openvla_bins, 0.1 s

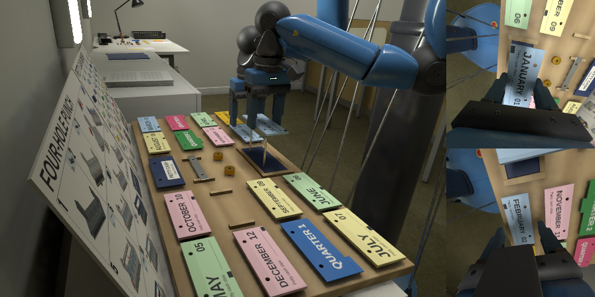R 67 -82 928, -3 91 41, -94 11 -32, 71. L 97 -64 753, -3 91 41, -94 11 -32, 55. Base. Camera 372, 3 -91 -41

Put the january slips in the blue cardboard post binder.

128 128 128 128 128 128 193 129 128 129 128 128 128 133 128 128 128
